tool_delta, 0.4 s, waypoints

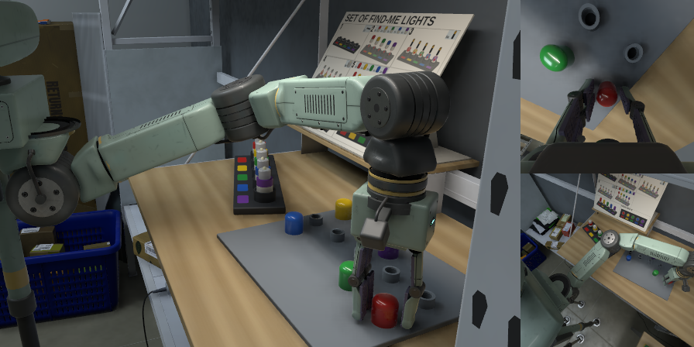R 151 346 502, 0 100 0, 86 0 -51, 43. Base. Camera 376, 0 33 94, 100 1 0

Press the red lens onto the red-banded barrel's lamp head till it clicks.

R500500500500500500479 B500500500
